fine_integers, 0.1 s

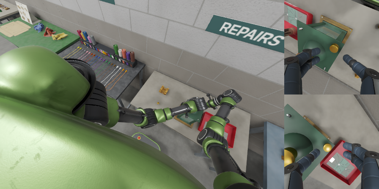R 654 -268 235, 27 -5 -96, 73 -65 24, 53, tips 0 -36 146, 12 34 146, -12 34 146. L 527 -135 232, 28 -25 -93, -25 91 -32, 53, tips 0 35 145, 12 -34 146, -12 -35 147. Base. Camera 90 33 1018, 40 26 -88, 54 -84 0
65375,-26795,23452,26940,12349,3344,5295,0,-3596,14561,1152,3413,14613,-1151,3407,14618,52660,-13508,23230,-4369,28325,-4342,5259,0,3534,14498,1152,-3392,14619,-1151,-3479,14661,0,0,0

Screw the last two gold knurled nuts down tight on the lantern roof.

65022,-26510,25877,25546,12052,6017,5304,0,-3625,14558,1152,3402,14620,-1151,3391,14611,52758,-12496,25340,-5918,26985,-5370,5241,0,3491,14505,1152,-3402,14612,-1151,-3452,14656,10,0,1
